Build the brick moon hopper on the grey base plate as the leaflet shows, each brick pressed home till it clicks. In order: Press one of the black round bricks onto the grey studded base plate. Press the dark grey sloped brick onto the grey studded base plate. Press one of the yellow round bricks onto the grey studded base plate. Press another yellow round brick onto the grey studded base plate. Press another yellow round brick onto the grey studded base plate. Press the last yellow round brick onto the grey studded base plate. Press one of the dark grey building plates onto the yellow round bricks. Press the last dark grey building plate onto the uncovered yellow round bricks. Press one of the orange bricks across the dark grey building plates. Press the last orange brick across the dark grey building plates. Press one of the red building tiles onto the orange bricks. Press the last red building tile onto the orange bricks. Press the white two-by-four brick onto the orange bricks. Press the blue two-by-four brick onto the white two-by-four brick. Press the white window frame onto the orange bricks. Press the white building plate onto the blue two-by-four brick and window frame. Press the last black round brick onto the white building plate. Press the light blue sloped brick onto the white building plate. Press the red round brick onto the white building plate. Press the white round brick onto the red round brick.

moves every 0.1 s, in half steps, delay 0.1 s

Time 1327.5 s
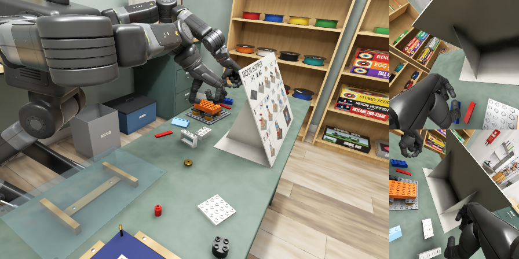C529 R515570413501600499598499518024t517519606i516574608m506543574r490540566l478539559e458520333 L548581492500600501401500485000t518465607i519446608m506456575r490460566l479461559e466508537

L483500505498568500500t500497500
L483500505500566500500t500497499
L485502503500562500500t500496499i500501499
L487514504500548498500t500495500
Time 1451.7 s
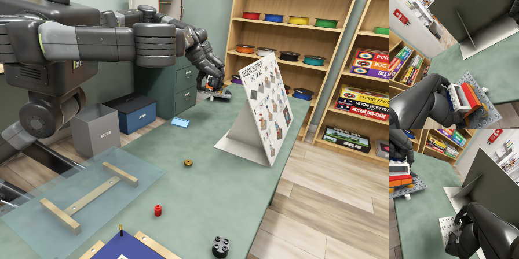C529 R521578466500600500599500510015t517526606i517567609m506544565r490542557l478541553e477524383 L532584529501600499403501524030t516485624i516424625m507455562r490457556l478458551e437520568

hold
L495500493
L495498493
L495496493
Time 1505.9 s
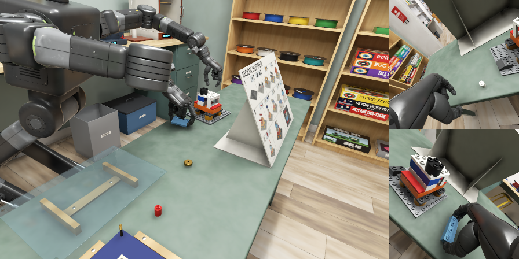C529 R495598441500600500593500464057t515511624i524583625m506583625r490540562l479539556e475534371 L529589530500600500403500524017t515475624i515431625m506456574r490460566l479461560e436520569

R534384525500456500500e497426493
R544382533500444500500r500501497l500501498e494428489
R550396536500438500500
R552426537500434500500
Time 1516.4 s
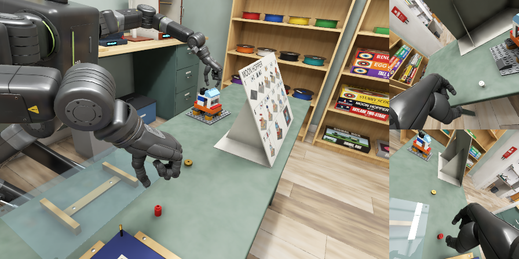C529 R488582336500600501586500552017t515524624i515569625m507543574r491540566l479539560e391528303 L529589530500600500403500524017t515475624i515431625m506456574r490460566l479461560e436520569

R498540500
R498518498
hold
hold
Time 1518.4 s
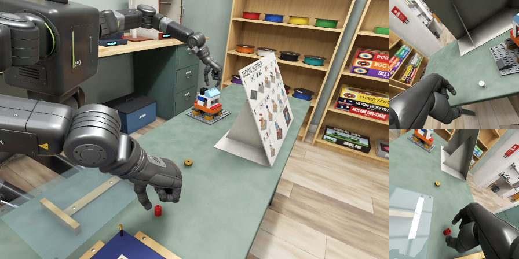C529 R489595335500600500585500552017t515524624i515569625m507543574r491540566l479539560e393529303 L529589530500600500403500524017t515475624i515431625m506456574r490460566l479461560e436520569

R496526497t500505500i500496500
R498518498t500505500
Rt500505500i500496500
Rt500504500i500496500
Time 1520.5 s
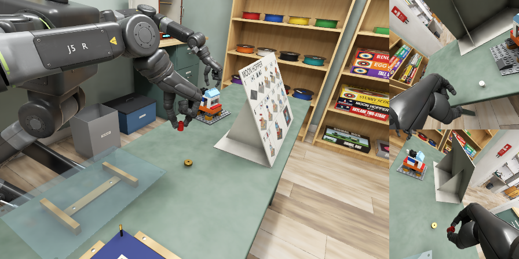C529 R498565375500600500591500541002t515534624i516560625m507544565r490540557l479540552e419527307 L530589530500600500403500524017t515475624i515431625m506456574r490460566l479461560e436520569

R531502643502514500500e656480590
R529502640502514500500
R530502638500512500500r500502499
R528502638500512498500
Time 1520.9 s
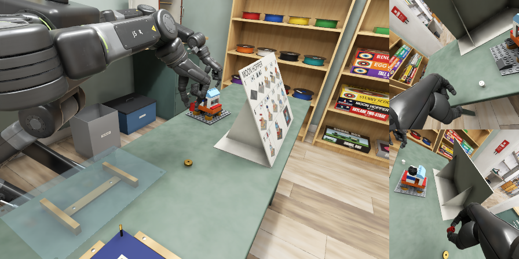C529 R504565404500600500595500533003t515534624i516560625m507545563r490541557l478541551e446523322 L529589530500600500403500524017t515475624i515431625m506456574r490460566l479461560e436520569

R529502642500512498500e610486644
R529502642502512498500e594484653
R529500640502514500500
R528502638500514500500
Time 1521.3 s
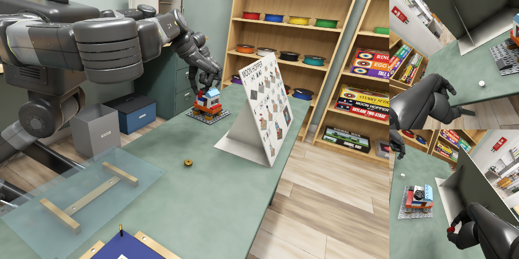C529 R511565433500600500597500524003t515534624i516560625m507545563r490543556l478541551e467521347 L529589530500600500403500524017t515475624i515431625m506456574r490460566l479461560e436520569

R528500638500512498500
R528502638500510498500e528496667
R523504621502510498500
R517506591500508498500
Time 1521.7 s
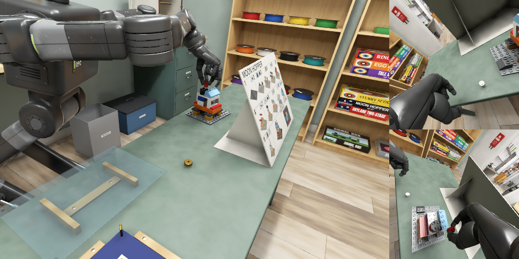C529 R517565461499600500599501516003t515534624i516560625m507545563r490543556l478541551e476520376 L529589530500600500403500524017t515475624i515431625m506456574r490460566l479461560e436520569

R510520553
R506536524502502498500
R501544504
R496534499
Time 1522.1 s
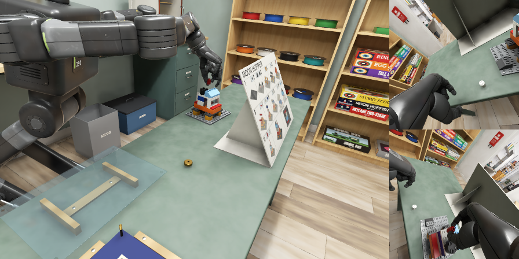C529 R520568475500600500599500512003t515534624i516560625m507545563r490543556l478541551e476521391 L529589530500600500403500524017t515475624i515431625m506456574r490460566l479461560e436520569

R496518497
R496508497
hold
R496502497
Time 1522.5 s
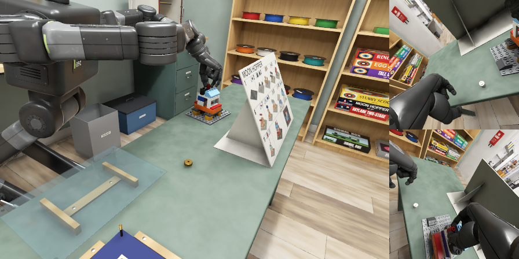C529 R520573475500600501599500512003t515534624i516560625m507545563r490543556l478541551e477524391 L529589530500600500403500524017t515475624i515431625m506456574r490460566l479461560e436520569

hold
hold
hold
R496500497
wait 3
R497500495
hold
R496500497
hold
hold
R496502497
R495504495
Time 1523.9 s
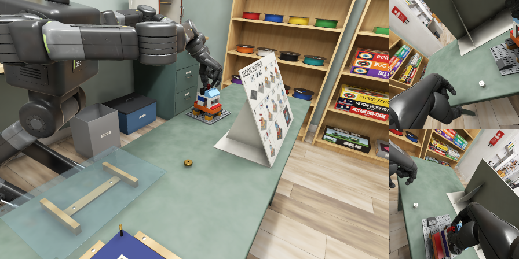C529 R520573475500600501599500512003t515534624i516560625m507545563r490543556l478541551e477524391 L529589530500600500403500524017t515475624i515431625m506456574r490460566l479461560e436520569

R495508495
R497510495
hold
hold
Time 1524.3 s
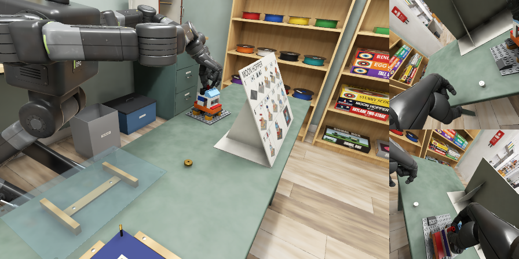C529 R520574475500600501599500512003t515534624i516560625m507545563r490543556l478541551e477525391 L529589530500600500403500524017t515475624i515431625m506456574r490460566l479461560e436520569

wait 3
R496500497t502511497i501490497r499500500
R496496497
R496496499
R498498500
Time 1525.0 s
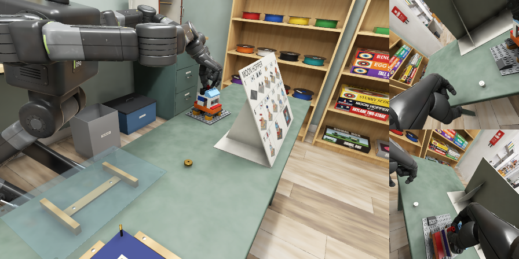C529 R520574475500600501599500512003t516534624i516560625m507545563r490543556l478541551e477525391 L529589530500600500403500524017t515475624i515431625m506456574r490460566l479461560e436520569

R498504500
R496508497
hold
hold
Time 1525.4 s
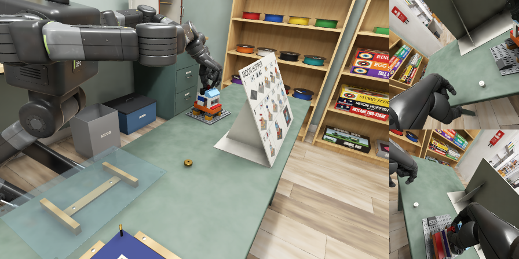C529 R520574475500600501599500512003t516535624i516560625m507545563r490543556l478541551e477525391 L529589530500600500403500524017t515475624i515431625m506456574r490460566l479461560e436520569

hold
hold
hold
R498498498
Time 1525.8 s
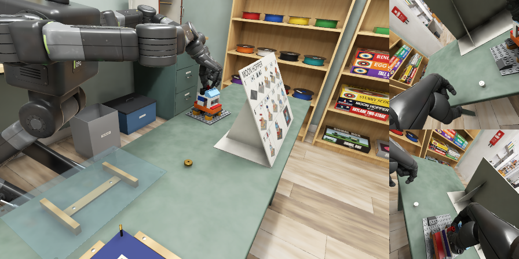C529 R520574475500600501599500512003t516535624i516560625m507545563r490543556l478541551e477525391 L529589530500600500403500524017t515475624i515431625m506456574r490460566l479461560e436520569

R496496497e497494524
hold
hold
R496504497500500500500
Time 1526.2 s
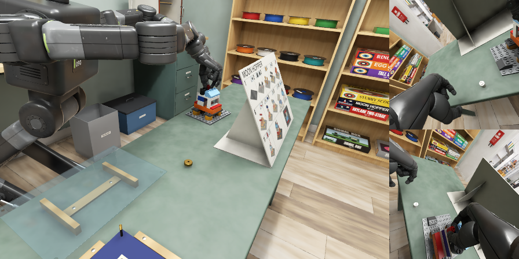C529 R520574475500600500599500512003t516535624i516560625m507545563r490543556l478541551e476524391 L529589530500600500403500524017t515475624i515431625m506456574r490460566l479461560e436520569

R496506497
R496506497
hold
hold
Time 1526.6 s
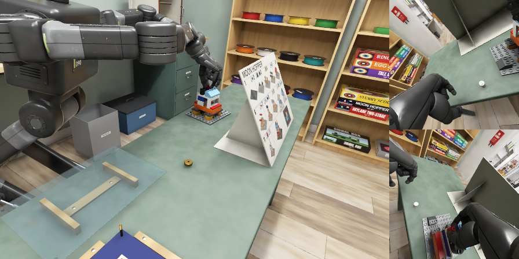C529 R520574475500600500599500512003t516535624i516560625m507545563r490543556l478541551e476524391 L529589530500600500403500524017t515475624i515431625m506456574r490460566l479461560e436520569

hold
hold
R497502495
hold
Rt500510497i502489496
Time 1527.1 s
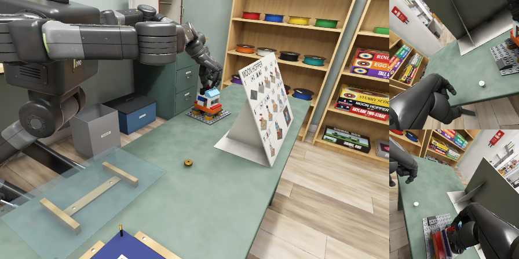C529 R520575475500600500599500512003t516535624i516560625m507545563r490543556l478541551e476524391 L529589530500600500403500524017t515475624i515431625m506456574r490460566l479461560e436520569

hold
R499506496
R498512498
R496516497
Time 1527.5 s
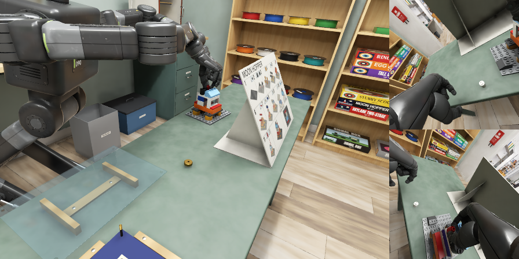C529 R520575475500600500599500512003t516535624i516560625m507545563r490543556l478541551e477524391 L529589530500600500403500524017t515475624i515431625m506456574r490460566l479461560e436520569

R496516497
hold
hold
hold
